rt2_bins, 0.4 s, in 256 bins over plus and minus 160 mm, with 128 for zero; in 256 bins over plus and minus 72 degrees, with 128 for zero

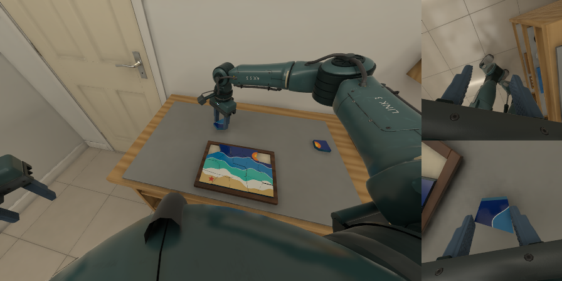R 567 -169 66, -1 0 -100, 92 39 -1, 52. L 304 347 148, 0 0 -100, 53 -85 0, 56. Base. Head -13 48. Camera 106 -18 485, 65 -15 -74, -22 -97 0

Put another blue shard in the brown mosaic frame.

0 108 140 129 128 128 200 155 128 128 128 128 128 128 126 128 128 128 128 128
